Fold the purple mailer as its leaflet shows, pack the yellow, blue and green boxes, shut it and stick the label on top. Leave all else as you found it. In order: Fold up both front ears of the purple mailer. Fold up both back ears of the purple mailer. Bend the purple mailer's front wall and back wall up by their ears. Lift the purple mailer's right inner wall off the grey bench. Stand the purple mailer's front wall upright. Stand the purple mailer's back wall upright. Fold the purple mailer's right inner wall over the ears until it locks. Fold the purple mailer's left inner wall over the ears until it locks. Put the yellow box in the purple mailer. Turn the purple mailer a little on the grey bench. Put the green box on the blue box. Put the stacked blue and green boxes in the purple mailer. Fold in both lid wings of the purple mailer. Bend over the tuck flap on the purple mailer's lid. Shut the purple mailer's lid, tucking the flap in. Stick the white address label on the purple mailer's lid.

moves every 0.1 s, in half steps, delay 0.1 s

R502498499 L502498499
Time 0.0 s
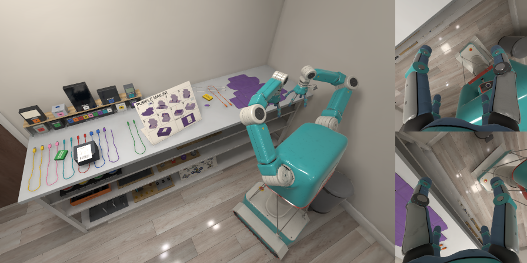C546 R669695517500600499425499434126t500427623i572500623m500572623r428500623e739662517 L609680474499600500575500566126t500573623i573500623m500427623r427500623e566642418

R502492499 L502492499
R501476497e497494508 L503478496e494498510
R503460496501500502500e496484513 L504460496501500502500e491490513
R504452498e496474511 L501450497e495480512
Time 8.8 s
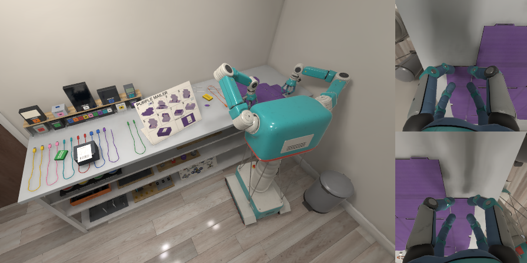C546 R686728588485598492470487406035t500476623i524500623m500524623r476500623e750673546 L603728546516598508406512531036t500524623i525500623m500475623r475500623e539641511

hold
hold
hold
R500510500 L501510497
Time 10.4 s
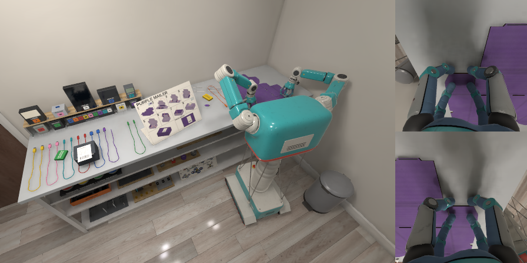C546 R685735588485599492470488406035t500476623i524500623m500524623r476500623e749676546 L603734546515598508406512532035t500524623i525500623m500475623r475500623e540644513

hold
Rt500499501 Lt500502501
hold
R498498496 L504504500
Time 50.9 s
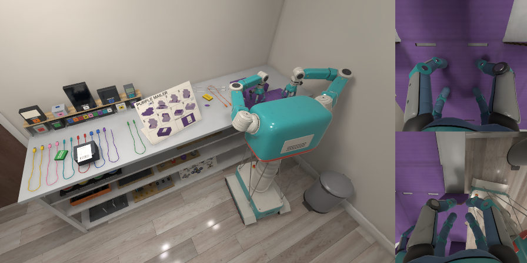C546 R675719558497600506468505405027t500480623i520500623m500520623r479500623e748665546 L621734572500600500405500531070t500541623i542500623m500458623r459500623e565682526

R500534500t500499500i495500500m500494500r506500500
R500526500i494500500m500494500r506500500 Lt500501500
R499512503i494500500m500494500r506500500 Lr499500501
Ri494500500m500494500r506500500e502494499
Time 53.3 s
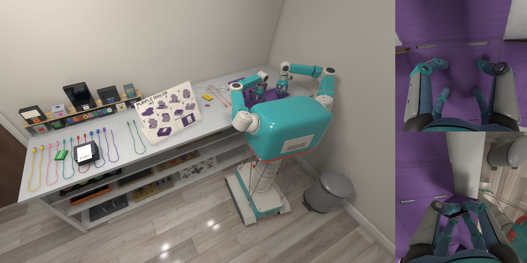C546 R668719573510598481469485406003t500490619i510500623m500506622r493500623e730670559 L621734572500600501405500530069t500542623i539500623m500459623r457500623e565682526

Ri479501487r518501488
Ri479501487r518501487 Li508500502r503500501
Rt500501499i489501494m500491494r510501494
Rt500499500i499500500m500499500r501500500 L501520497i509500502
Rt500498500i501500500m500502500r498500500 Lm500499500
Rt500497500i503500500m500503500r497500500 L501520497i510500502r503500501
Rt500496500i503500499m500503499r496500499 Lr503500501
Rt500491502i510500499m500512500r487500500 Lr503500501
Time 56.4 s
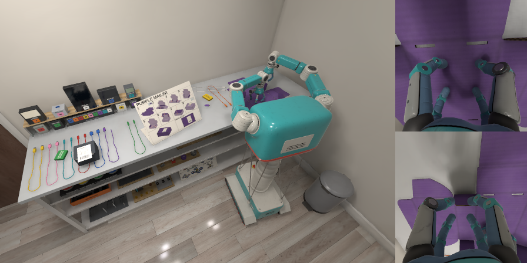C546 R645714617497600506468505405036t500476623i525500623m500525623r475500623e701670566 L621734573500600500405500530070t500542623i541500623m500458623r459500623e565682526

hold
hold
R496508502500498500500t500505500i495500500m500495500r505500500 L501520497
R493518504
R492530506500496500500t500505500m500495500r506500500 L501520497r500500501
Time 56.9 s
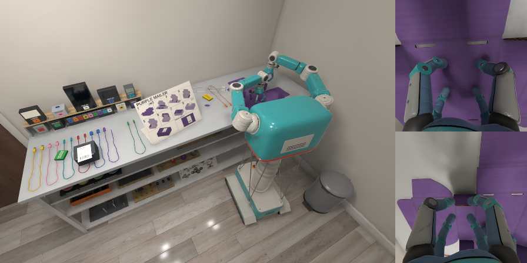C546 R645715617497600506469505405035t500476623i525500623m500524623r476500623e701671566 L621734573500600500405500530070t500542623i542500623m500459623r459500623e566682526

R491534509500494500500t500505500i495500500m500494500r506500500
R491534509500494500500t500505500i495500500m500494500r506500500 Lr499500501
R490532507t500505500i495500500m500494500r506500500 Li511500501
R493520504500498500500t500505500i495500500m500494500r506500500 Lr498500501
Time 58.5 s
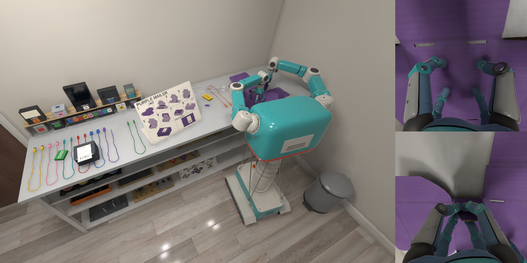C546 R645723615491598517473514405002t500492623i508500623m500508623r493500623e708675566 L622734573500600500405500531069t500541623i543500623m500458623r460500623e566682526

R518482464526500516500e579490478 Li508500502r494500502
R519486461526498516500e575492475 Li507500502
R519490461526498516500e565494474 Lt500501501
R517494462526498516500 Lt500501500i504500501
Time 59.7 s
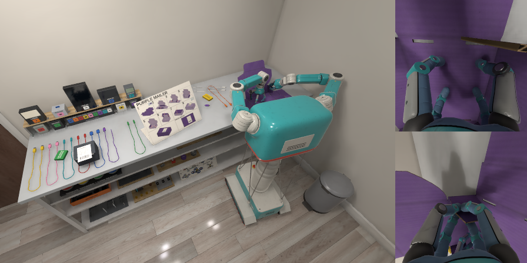C546 R655721598466571561463550421002t500492622i508500622m500508623r493500623e744676551 L622734572500600500405500532071t500542623i547500623m500458623r458500623e566682526

Li493500501
Li492500501
Li491500501
Rt500510495i487500492m500485491r515500491 Lr494500502
Rt500503498i495500497m500495497r505500497 L499520503i490500501
Rt500499500i501500500m500501500r499500500 L500520500i489500501r495500502
Rt500498500i502500500m500502500r498500500 L502520499
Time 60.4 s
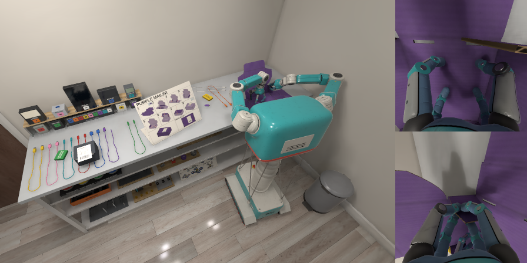C546 R654721598465571561464550421004t500491622i508500622m500508624r492500623e744676551 L622733572500600500405500532071t500542623i545500623m500458623r457500623e566682526

Rt500497500i504500500m500503500r497500500 Li489500500
Rt500497499i505500500m500504499r496500499 Li489500500r497500501
R501502502t500488499i514500500m500514499r487500500 Li488500500
R501486502t500485500i515500501m500517499r486500500 Lr497500501
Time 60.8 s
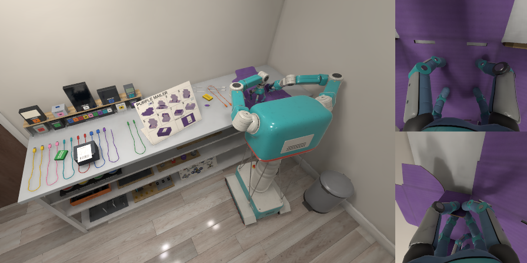C546 R655723597466573559465548420011t500487622i512500622m500512623r489500623e744677551 L622733571500600500405500531071t500542623i544500624m500458623r456500623e565682526

R504470503t500490501i511500501m500512500 Li487500499r498500501
R510452506495500498500
R519440511485498496500 Li486500499r499500501
R542442521466494490500
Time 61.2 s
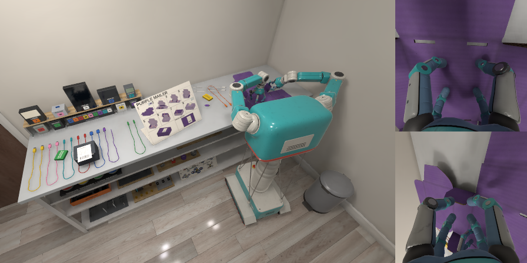C546 R656716598466575557465546418036t500475623i524500623m500525623r476500623e744674551 L622734572500600501405500531071t500542623i542500623m500458623r457500623e565682526

R564454528451492487500 Lr499500501
R574482532446492487500 L501520502r500500501
R581510531445494485500 Lm500501500
R586540533451496482500 Lr501500501
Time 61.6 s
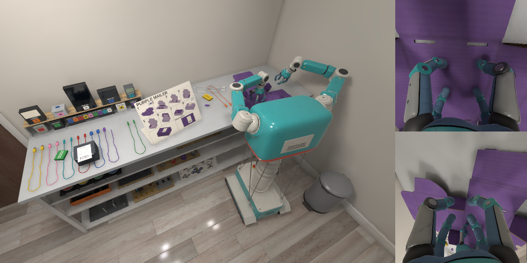C546 R670709603472593524473517405037t500475623i524500623m500525623r475500623e745667549 L622734571500600501405500531071t500542623i542500623m500458623r456500623e565682526

R584556534457498481500
R573552528465500484500 Lr501500501
R551536521476500488500 Lr502500501
R529520512487500493500
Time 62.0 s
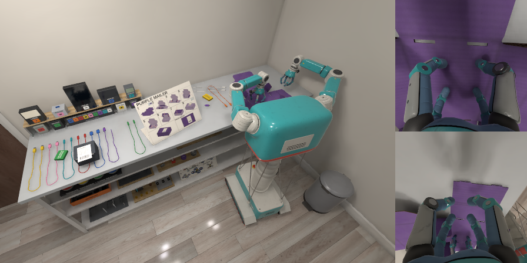C546 R687719608483598495475490404037t500475623i524500623m500525623r475500623e741671553 L622734572500600500405500531070t500542623i541500623m500458623r457500623e565682526

hold
Li489500500r502500501
Lr503500501
hold
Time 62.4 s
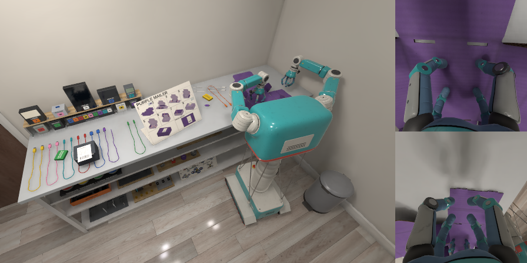C546 R689721609485598491475488404037t500475623i524500623m500525623r475500623e739672554 L622734572500600500405500531070t500542623i541500623m500458623r457500623e565682526

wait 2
R500500504 Lr504500501
hold
Li490500500
hold
Lr505500501
R503508496i501500500
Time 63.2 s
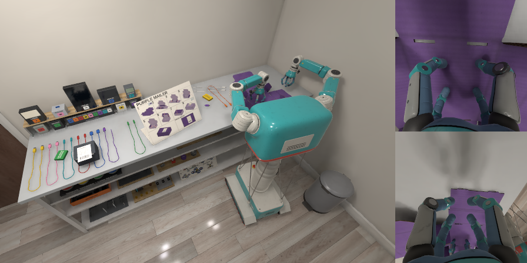C546 R689721609485598491475488404037t500475623i524500623m500525623r475500623e739672554 L622734572500600500405500531070t500542623i542500623m500458623r457500623e566682526

R508520485500504500500
R515532472500510500500
R518542464500512500500 Lr505500501
R517544467500512500500 Lr506500501
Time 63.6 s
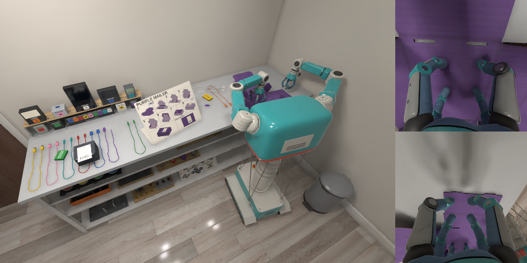C546 R691726605485599492470488405037t500475623i525500623m500525623r475500623e743673552 L622734572500600500405500531070t500542623i542500623m500458623r457500623e566682526

R512540476498508501500
R504530485498504501500
R495518491
R491508496
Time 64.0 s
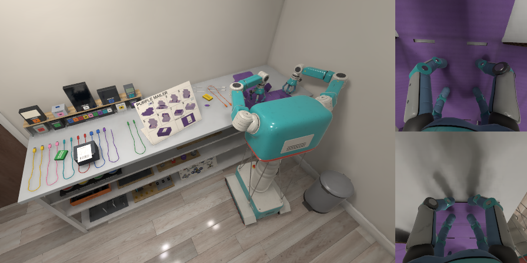C546 R693734600484598493465488407037t500475623i525500623m500525623r475500623e748675548 L622734572500600501405500531070t500542623i542500623m500458623r457500623e566682526

R487502497 Lr506500500
R489502496t500499500
Lr507500500
Ri498500500
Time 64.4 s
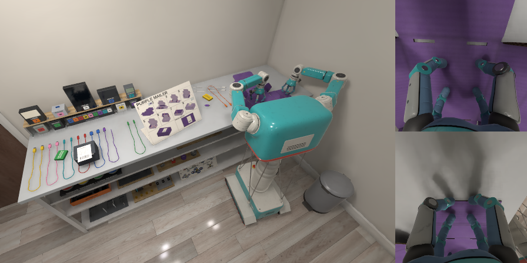C546 R692734599485599493465488407037t500475623i527500623m500525623r475500623e748675548 L622734572500600500405500531070t500542623i542500623m500458623r458500623e566682526

Li489500499
Ri497500500
R496502497497500504500
R497500499494500510500i496500500
R499498498490502516500
R499496498490502521500 Li492500500
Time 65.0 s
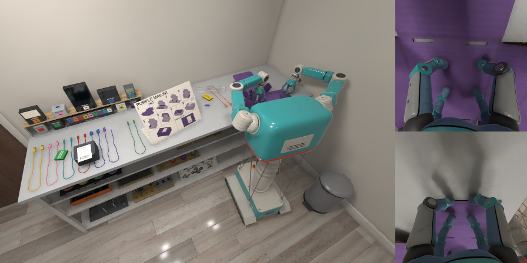C546 R692734599482598492465486407037t500475623i527500623m500525623r475500623e748675548 L622734572500600501405500531070t500542623i540500622m500459623r458500623e565682526

R499494498491500522500i495500499
R499490498489500523500 Li493500501m500499501
R497484499488500522500 Li494500501
R496478500490500521500i493500498
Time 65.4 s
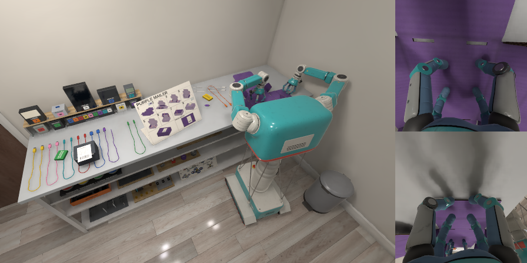C546 R693733599467593486468475409037t500474623i528500624m500525623r475500623e750677546 L622734572500600501405500531070t500542623i539500622m500459623r458500623e565682526

R493474499490500521500i492500498 Li495500501
R489472496490500521500
R481472494490500521500t500501500i490500497 Li496500501
R476468492490500521500 Li496500501
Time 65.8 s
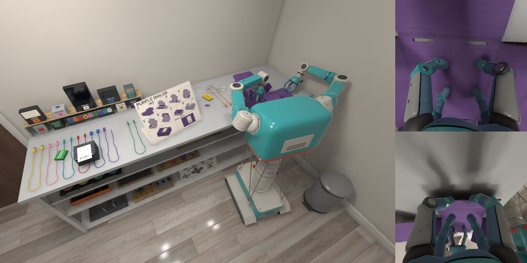C546 R692728599455587480472465411037t500474623i529500624m500525623r475500623e750677546 L622734572500600500405500531070t500542623i539500623m500459623r458500623e565682526

R472472489491500518500i489500497 Li497500501
R470478489496500513500i488500497 Lm500499500
R478480493497500508500i487500497 Li498500501
R494480501
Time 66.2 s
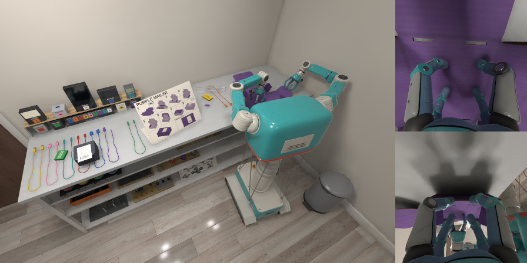C546 R689721598446580476476458412037t500475623i528500623m500525623r475500623e750677546 L622734572500600500405500531070t500542623i540500623m500458623r459500623e565682526

R513486509i498500500
R535502516i505500501 Li499500501
R538522517i507500502
R530540514 Li500500501
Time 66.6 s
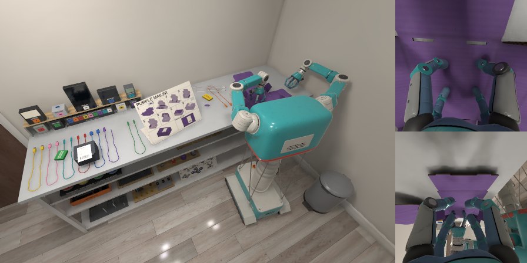C546 R692719599444579475477457413037t500475623i519500622m500525623r475500623e750677546 L622734572500600500405500531070t500542623i540500623m500458623r459500623e566682526

R520546508501500497500 Lr505500501
R509548504502500495500
R501536502i501500500 Li501500501
R500520500501500497500
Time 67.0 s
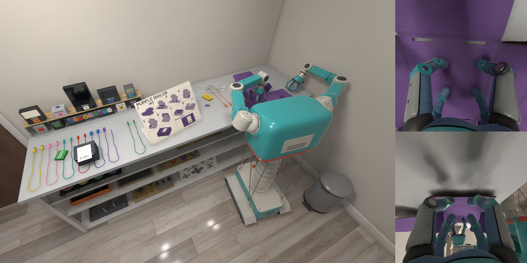C546 R696728601446580476477458412037t500475623i524500623m500525623r475500623e750680546 L622734572500600501405500531070t500542623i540500623m500458623r459500623e566682526

hold
R500500500 Lr504500500
Li502500501r503500500
hold
Li502500502r503500501
hold
Li503500502r502500501
R500498500
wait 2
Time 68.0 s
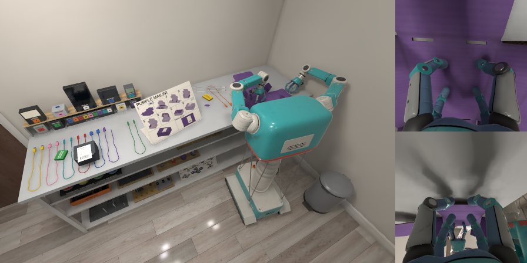C546 R696731601447581476476458412037t500475623i525500623m500525623r475500623e750681546 L622734572500600501405500531070t500542623i540500623m500458623r459500623e566682526

R498502496501500497500 L501520497i504500502r501500501
R494506492504502494500
R487506491
R479502490500502500500 L501520497i505500502m500500501
